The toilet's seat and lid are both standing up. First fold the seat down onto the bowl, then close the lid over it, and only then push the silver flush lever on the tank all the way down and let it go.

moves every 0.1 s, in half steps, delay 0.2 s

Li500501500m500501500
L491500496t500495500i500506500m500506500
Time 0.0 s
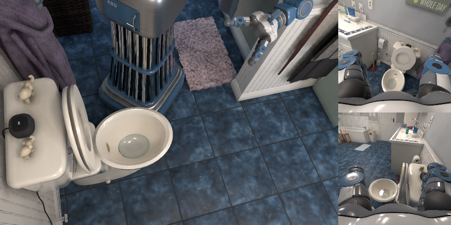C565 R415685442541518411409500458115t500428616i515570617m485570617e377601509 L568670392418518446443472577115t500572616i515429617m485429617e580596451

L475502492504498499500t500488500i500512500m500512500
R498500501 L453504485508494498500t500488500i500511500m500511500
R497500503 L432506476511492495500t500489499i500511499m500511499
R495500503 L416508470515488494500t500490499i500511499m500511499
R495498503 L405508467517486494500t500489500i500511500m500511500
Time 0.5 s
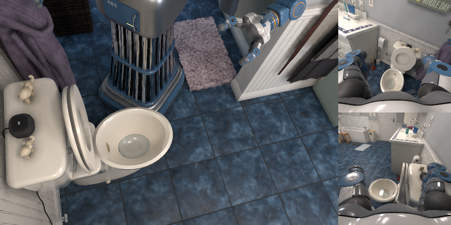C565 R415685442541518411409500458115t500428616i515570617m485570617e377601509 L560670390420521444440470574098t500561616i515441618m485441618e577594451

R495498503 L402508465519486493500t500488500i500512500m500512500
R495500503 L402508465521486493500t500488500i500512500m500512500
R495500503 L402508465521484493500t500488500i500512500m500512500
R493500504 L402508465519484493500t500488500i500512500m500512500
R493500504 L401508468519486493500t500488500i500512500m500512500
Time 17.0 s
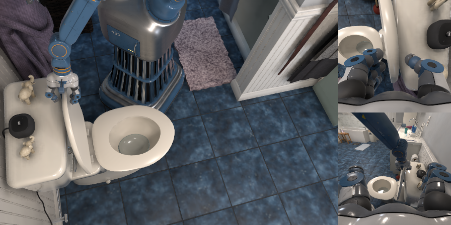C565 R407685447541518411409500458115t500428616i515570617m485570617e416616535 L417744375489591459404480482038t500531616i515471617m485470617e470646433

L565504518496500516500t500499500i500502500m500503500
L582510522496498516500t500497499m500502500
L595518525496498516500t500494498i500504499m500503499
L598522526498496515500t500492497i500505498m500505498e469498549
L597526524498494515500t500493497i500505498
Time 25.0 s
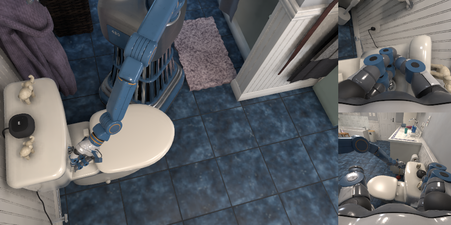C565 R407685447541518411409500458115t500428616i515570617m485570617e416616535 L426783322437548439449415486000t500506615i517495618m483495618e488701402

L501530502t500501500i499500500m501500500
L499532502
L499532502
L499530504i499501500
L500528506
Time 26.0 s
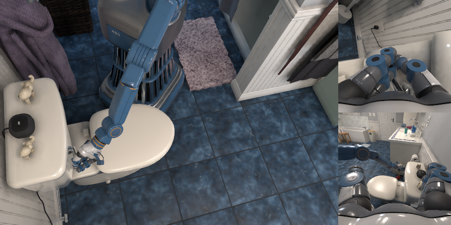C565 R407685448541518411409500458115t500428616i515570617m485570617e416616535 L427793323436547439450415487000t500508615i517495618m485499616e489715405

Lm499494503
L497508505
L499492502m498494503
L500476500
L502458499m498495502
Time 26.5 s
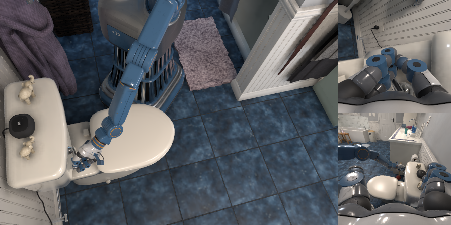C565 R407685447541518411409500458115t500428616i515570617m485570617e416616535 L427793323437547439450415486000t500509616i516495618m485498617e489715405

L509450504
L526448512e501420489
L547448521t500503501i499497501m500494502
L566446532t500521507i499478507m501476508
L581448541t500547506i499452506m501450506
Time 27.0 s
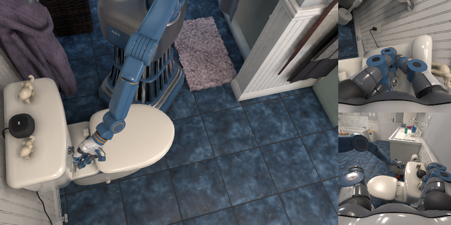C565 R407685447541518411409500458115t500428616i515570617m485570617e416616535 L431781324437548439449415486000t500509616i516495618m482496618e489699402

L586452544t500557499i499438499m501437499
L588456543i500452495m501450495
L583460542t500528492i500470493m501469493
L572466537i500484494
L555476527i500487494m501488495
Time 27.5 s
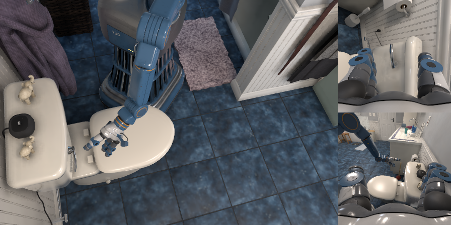C565 R407685447541518411409500458115t500428616i515570617m485570617e416616535 L455767337437548439449415486102t500566619i515442623m484440622e501671401

L536486518
L517492508m501493496
Lm500497498
hold
hold
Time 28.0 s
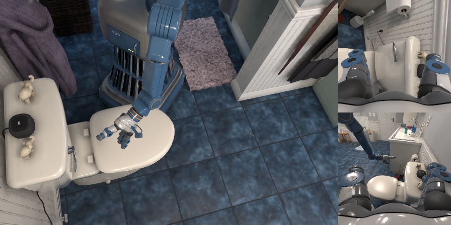C565 R407685447541518411409500458115t500428616i515570617m485570617e416616535 L464764341437548439449415486115t500572616i515433620m485430618e506666402

L500500500
hold
hold
hold
hold
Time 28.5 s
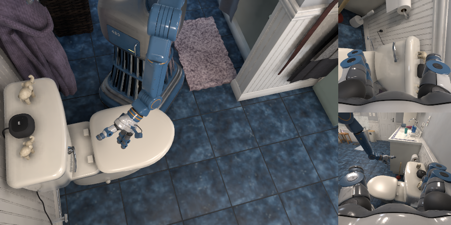C565 R407685447541518411409500458115t500428616i515570617m485570617e416616535 L464764341437548439449415486115t500572616i515432619m485433619e506666402

hold
Li500496498m500497498
Lm500497498
Lm500497498
Li500498498
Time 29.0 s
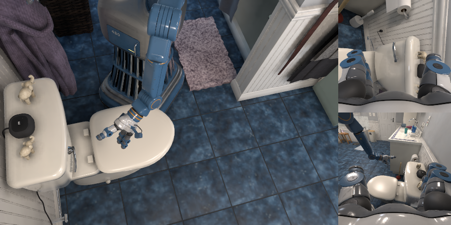C565 R407685447541518411409500458115t500428616i515570617m485570617e416616535 L464764341437548439449415486115t500572616i515431619m485433619e506666402

hold
hold
Li500499499
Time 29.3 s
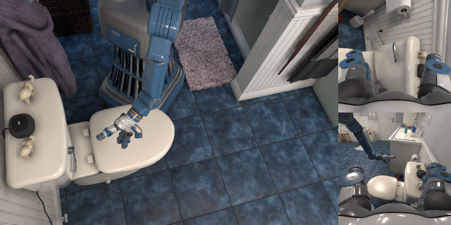C565 R407685447541518411409500458115t500428616i515570617m485570617e416616535 L464764341437548439449415486115t500572616i515430618m485433620e506666402

hold
hold
Li500497498
hold
hold
hold
hold
hold
hold
Lm500497498
Lm500497498
Lm500497498
hold
hold
hold
hold
Li500497498
Li500497498
Li500497498
hold
hold
hold
hold
hold
hold
hold
Lm500497498
Lm500497498
Lm500497498
hold
hold
hold
hold
Li500497498
Li500497498
Li500497498
hold
hold
hold
hold
hold
hold
hold
Lm500497498
Lm500497498
Lm500497498
hold
hold
hold
hold
Li500497498
Li500497498
Li500497498
hold
hold
hold
hold
hold
hold
hold
Lm500497498
Lm500497498
Lm500497498
hold
hold
hold
hold
Li500497498
Li500497498
Li500497498
hold
hold
hold
hold
hold
hold
hold
Lm500497498
Lm500497498
Lm500497498
hold
hold
hold
hold
Li500497498
Li500497498
Li500497498
hold
hold
hold
hold
hold
hold
hold
Lm500497498
Lm500497498
Lm500497498
hold
hold
hold
hold
Li500497498
Li500497498
Li500497498
hold
hold
hold
hold
hold
hold
hold
Lm500497498
Lm500497498
Lm500497498
hold
hold
hold
hold
Li500497498
Li500497498
Li500497498
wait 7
Lm500497498
Lm500497498
Lm500497498
hold
hold
hold
hold
Li500497498
Li500497498
done
